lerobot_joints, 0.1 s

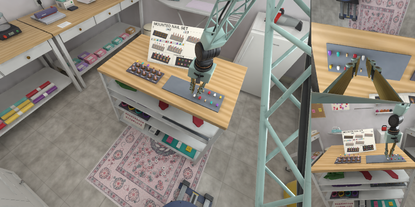R joints -29 45 111 -18 16 45, 720 351 69, 17 0 -98, -1 100 0, 26. Torso joints 217. Camera 44 248 778, 52 31 -80, 51 -86 0
{"j1.pos": -29.1, "j2.pos": 44.8, "j3.pos": 111.2, "j4.pos": -18.0, "j5.pos": 15.9, "j6.pos": 45.4, "grip.pos": 15, "t1.pos": 216.5}

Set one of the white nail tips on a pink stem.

{"j1.pos": -29.1, "j2.pos": 45.4, "j3.pos": 111.0, "j4.pos": -18.4, "j5.pos": 15.6, "j6.pos": 45.8, "grip.pos": 15, "t1.pos": 216.5}
